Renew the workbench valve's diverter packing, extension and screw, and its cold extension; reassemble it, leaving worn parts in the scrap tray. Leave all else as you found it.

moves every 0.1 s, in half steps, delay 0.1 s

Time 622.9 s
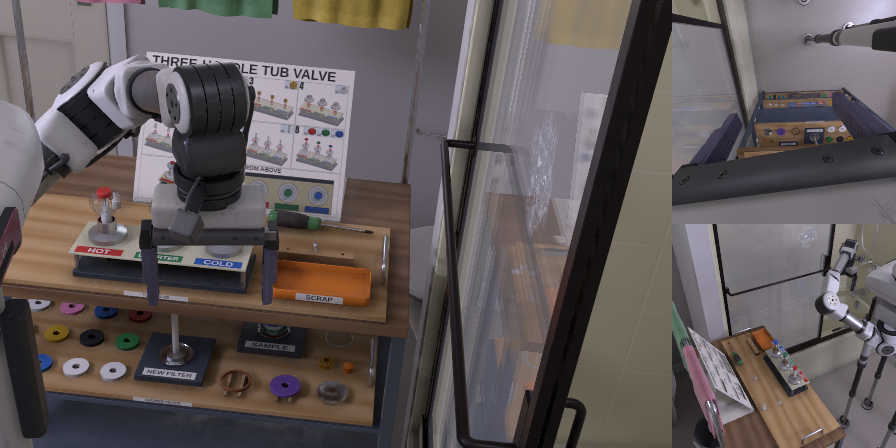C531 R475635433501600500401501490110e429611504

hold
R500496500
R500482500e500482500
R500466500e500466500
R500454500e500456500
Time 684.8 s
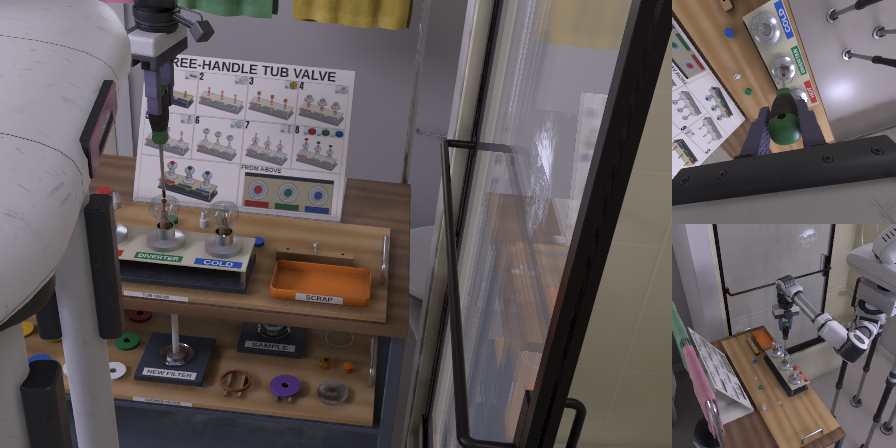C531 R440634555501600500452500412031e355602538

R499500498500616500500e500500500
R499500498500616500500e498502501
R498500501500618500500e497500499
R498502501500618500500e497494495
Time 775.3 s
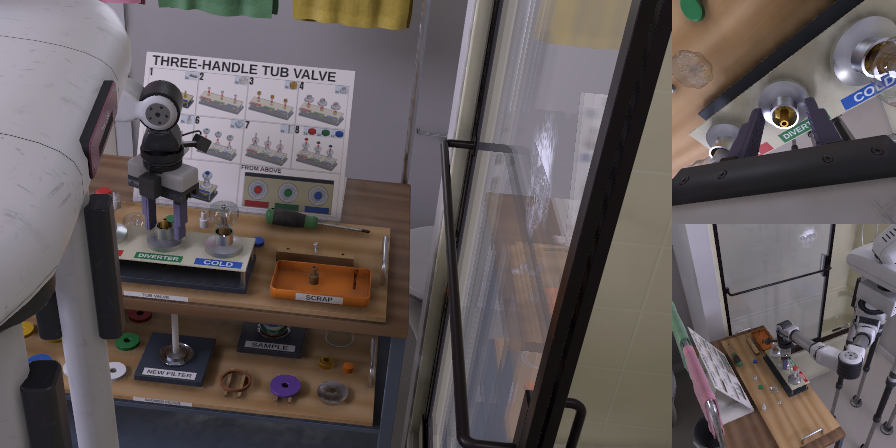C531 R440691555500600500589500454050e350620541

hold
hold
hold
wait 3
R500478500
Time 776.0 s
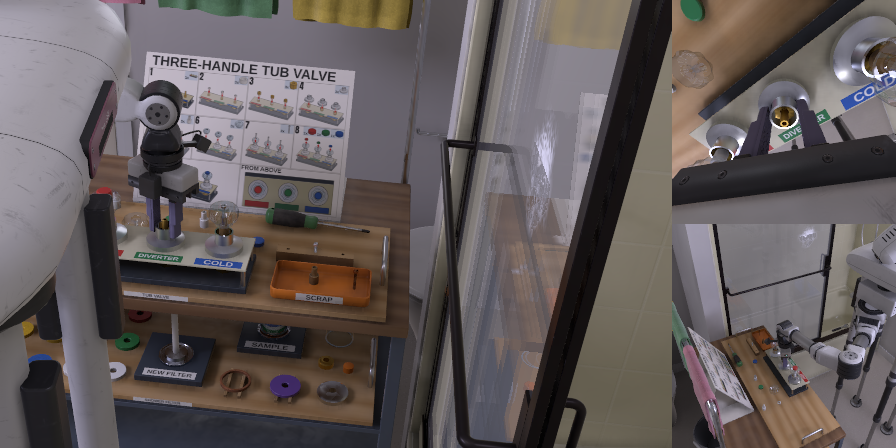C531 R440691555500600500589500454031e350620541

R500454500
R500442500
R501438497
R497426499
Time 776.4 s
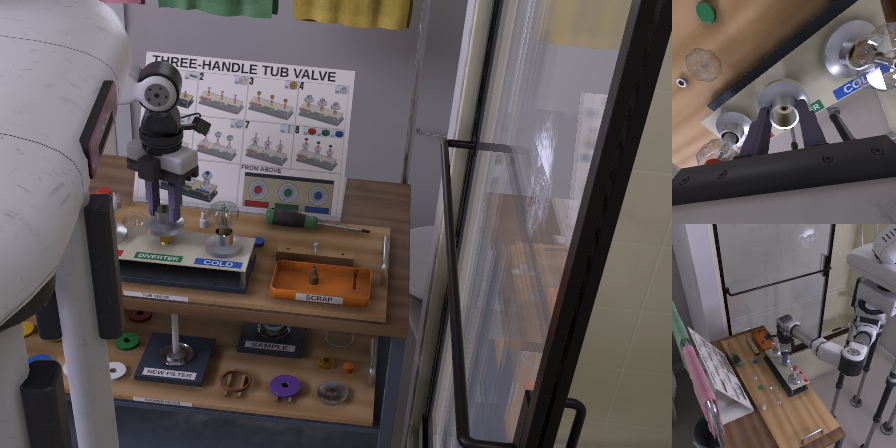C531 R440681555500600500589500454031e350616540

R489418501
R464418500e472472471
R438426497e449482456
R414454498
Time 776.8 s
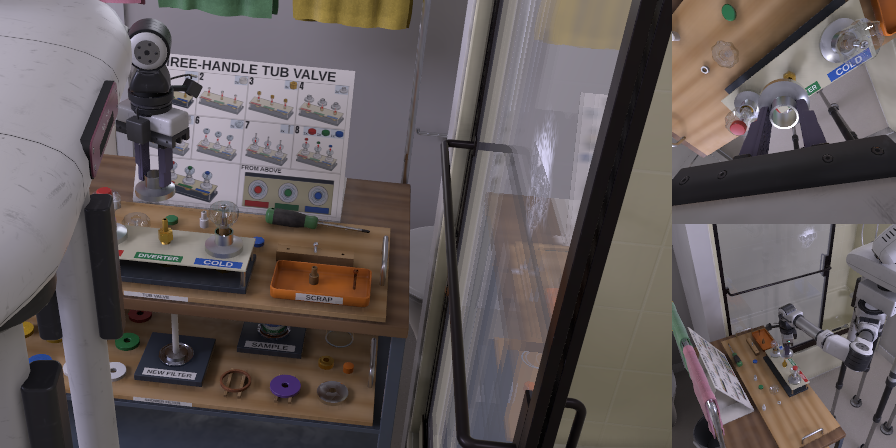C531 R434664555500600500589500454031e347609536

R399482498
R392500498
R390508498
R392514498
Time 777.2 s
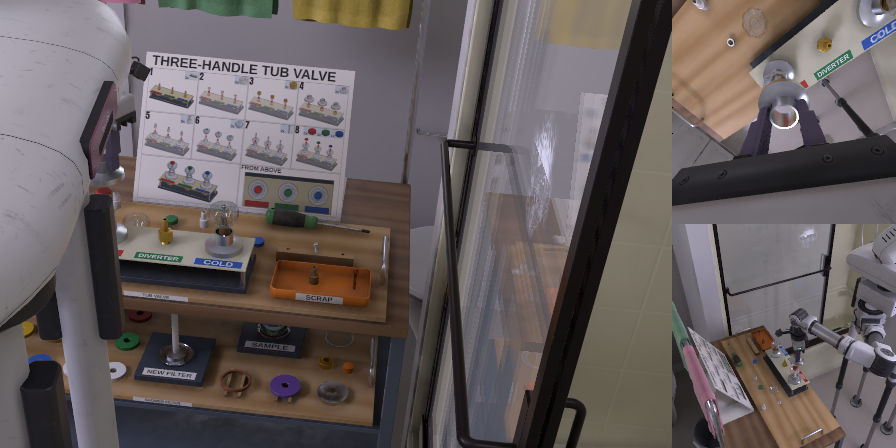C531 R412660555500600500589500454031e331610522

R396522498
R409546500
R427572500
R453592501
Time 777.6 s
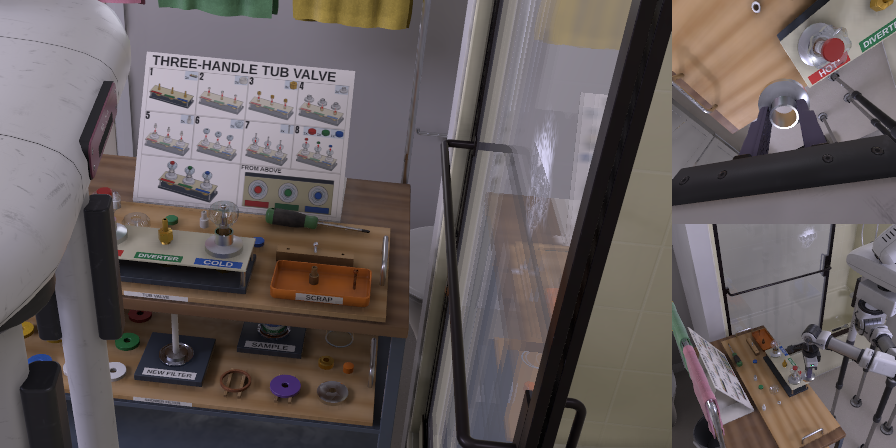C531 R391668555500600500589500454031e318618505

R478602500e486558485
R493604499e495558498
R498598501e499552503
R500578500
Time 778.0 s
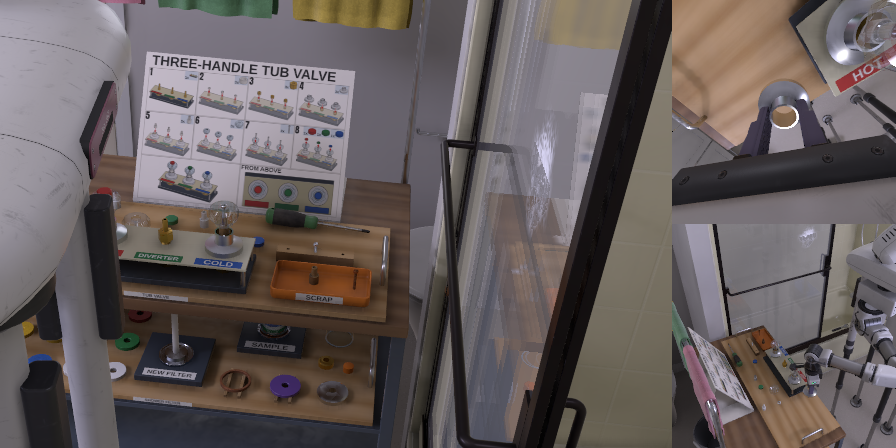C531 R387690555500600500589500454031e314630501

R500554500
R500526500
hold
R500500500
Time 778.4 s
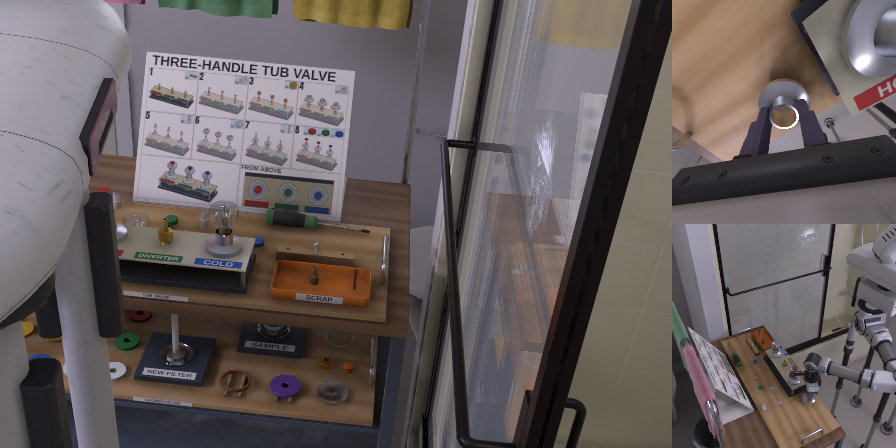C531 R387700555500600500589500454031e314636501

hold
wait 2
R501512502
R501524502
R501526502
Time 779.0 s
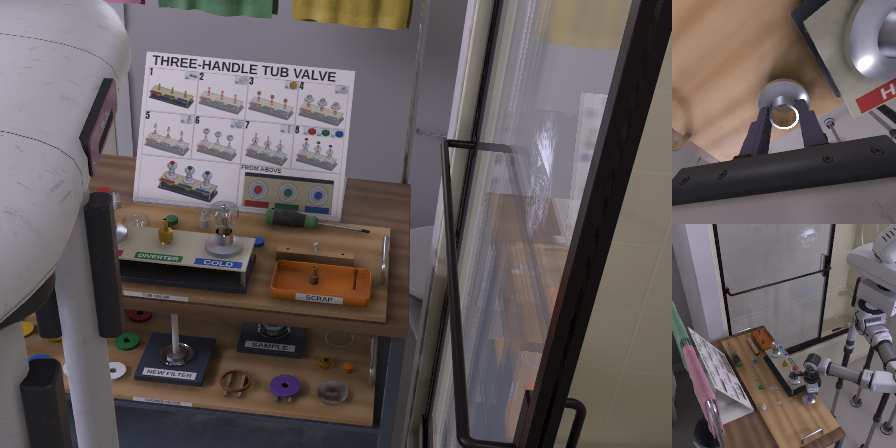C531 R387702555500600500589500454031e314636501

R500518500
R500510500
hold
hold
R500500500
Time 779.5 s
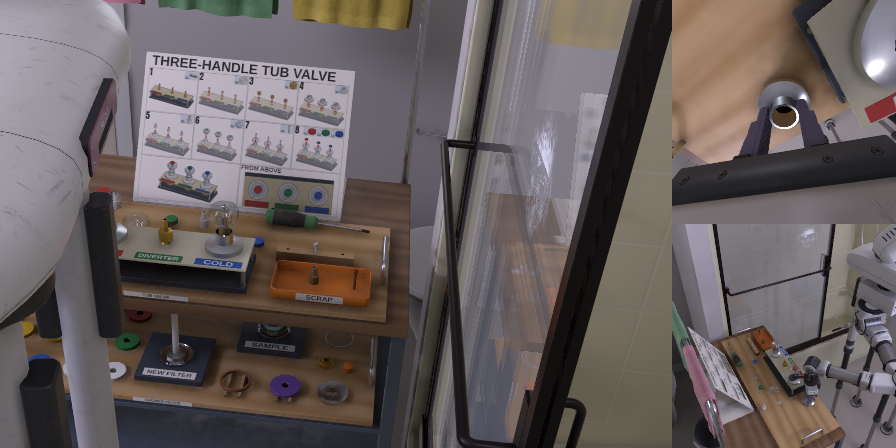C531 R387705555500600500589500454031e314638501

hold
hold
hold
R500500500500500500510
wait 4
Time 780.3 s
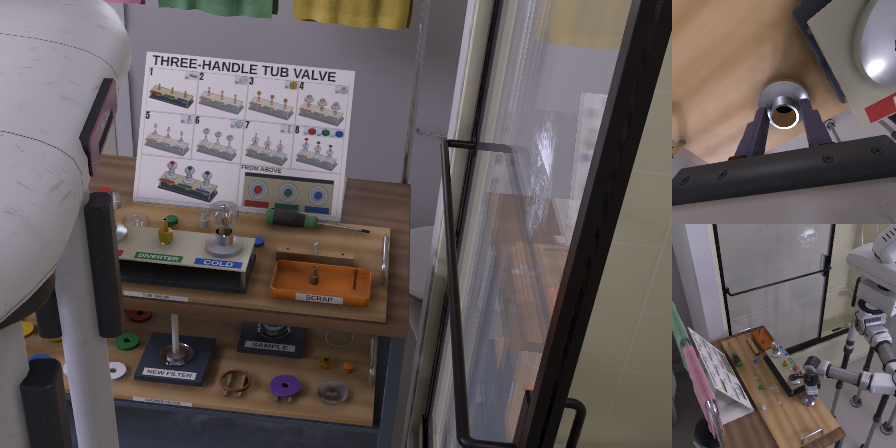C531 R387705555500600500589500454041e314638501

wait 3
R500476500
R502448499
R502420499
R503404501500504500500
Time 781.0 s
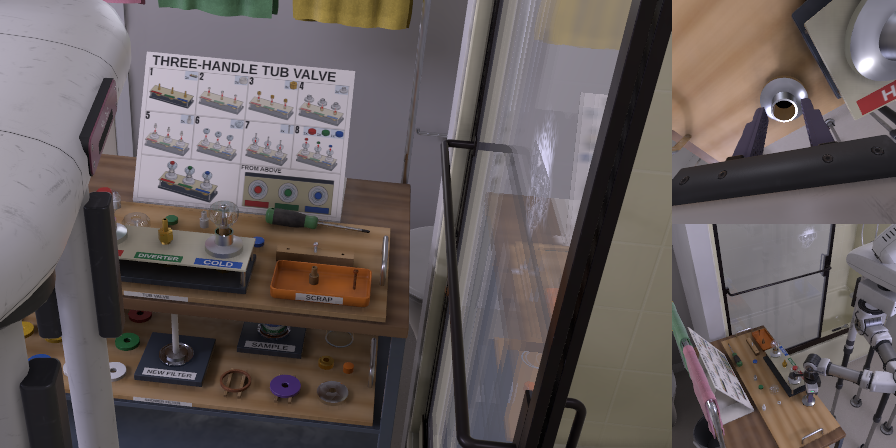C531 R387698555500600501589500454041e314633501

R509398500498520501500
R520402499498538501500
R531424500499562498500
R538452501499580498500e518498536
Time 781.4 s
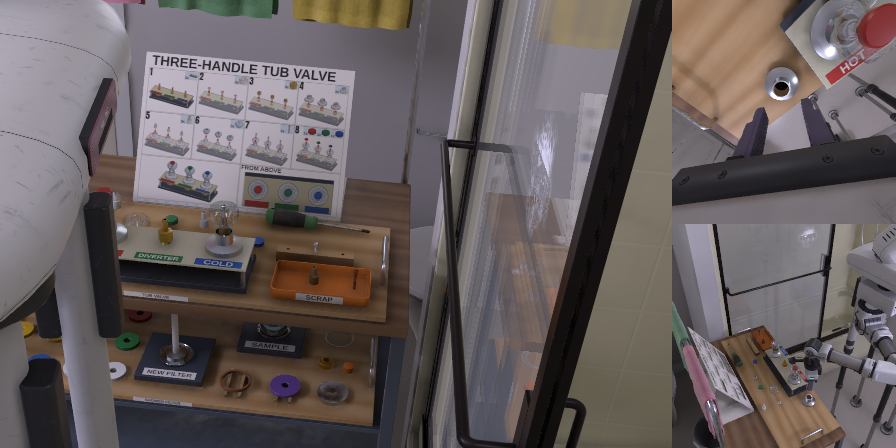C531 R390676555500600500578501437041e316623504

R543476501500590500500
R543490501500590500500
R543494501498590501500
R543492501497590499497
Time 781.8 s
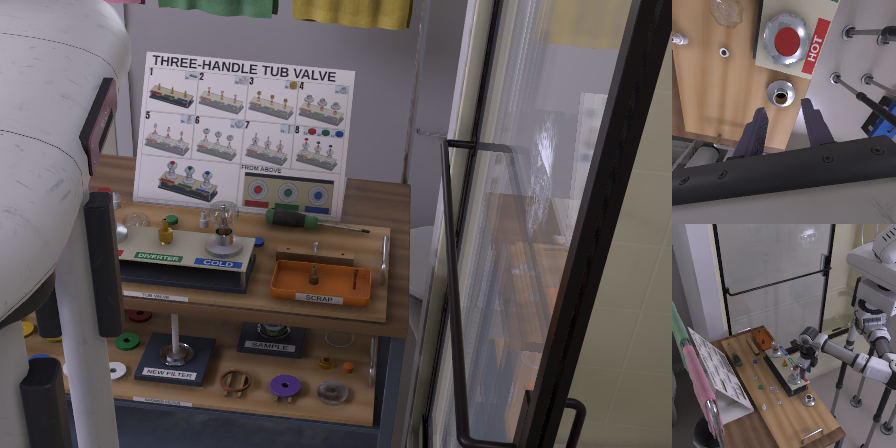C531 R398671555500600501531501405041e319625511

R545494500499590498500e525478532
R543494501499590498500e523474529
R543492501500590500500
R543492501500590500500
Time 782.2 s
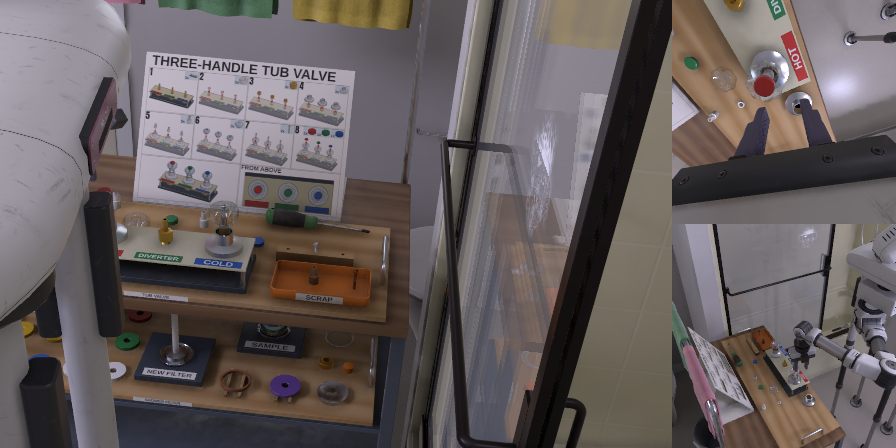C531 R407670555500600500464500407038e325622519

R543494501499590498500
R543494501499590498500e528484529
R543494501500590500500e529476528
R542492499500590500500e534494532
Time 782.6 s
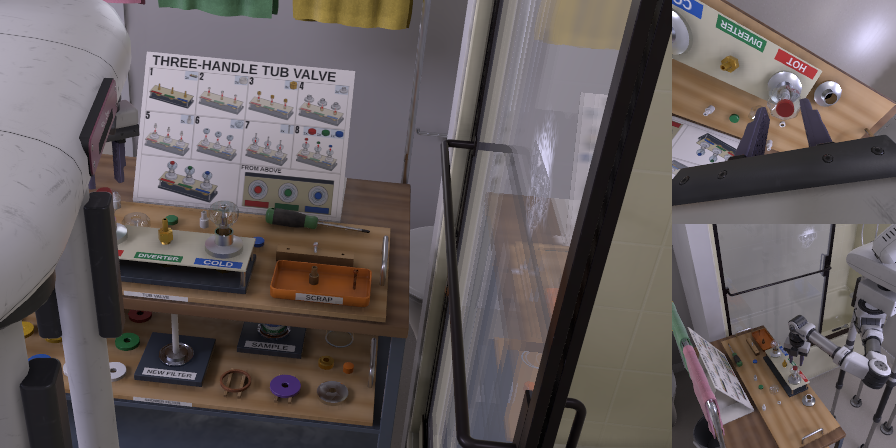C531 R418668555500600500410500457038e333621528

R543492501499590498500e535510534
R543494501499590498500e533502531
R542494499500590500500e535478525
R542492499500590500497e535482525
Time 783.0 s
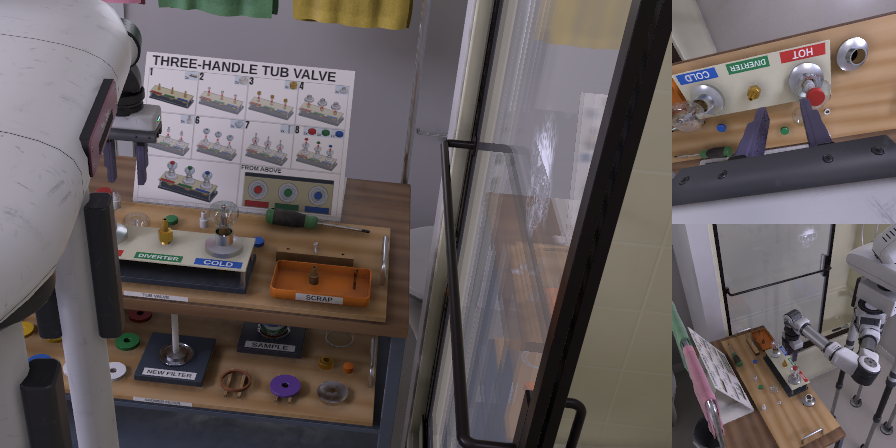C531 R427667555500600500403500523038e341620534

R543494501500590500497e536502529
R543502501499588498500e539514530
R538528501499578498500e533526526
R530554501500564500500e524538522
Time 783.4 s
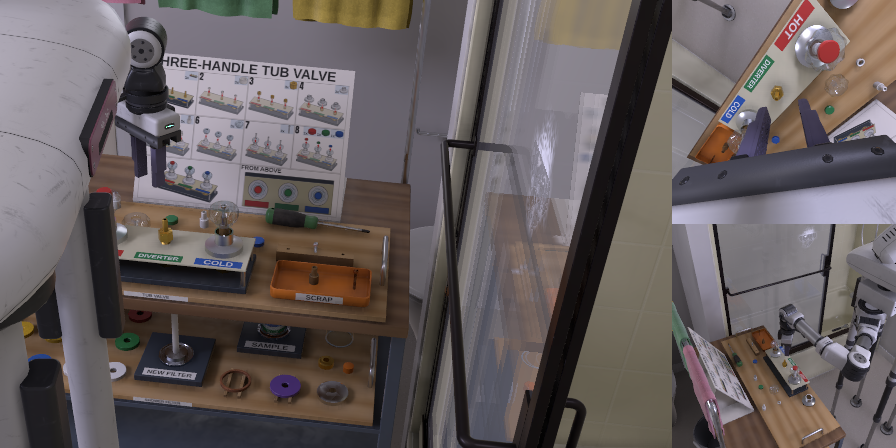C531 R435666555500600500431500573035e347621539

R518560500500540500500e513538514
R507548501500516500500e503528505
R500526500
hold
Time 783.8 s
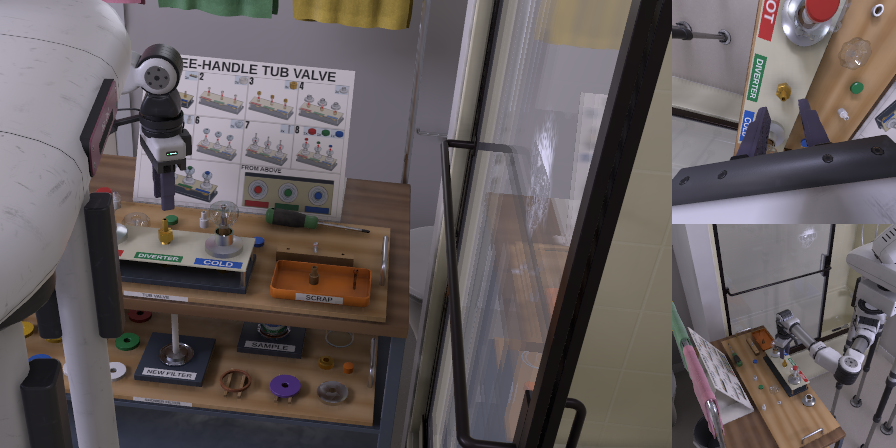C531 R440677555500600500458500591035e350628542

R500502500
hold
hold
hold
R500520500
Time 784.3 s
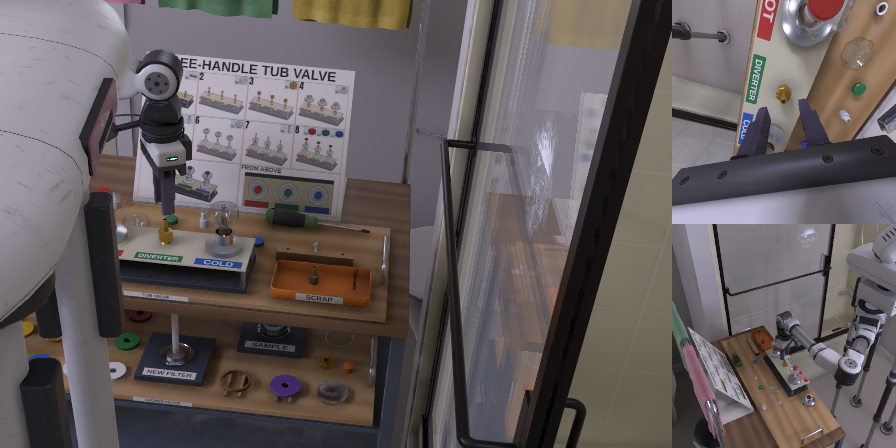C531 R440678555500600500458500591035e350628542

R500540500
R500550500
R500550500
R500546500
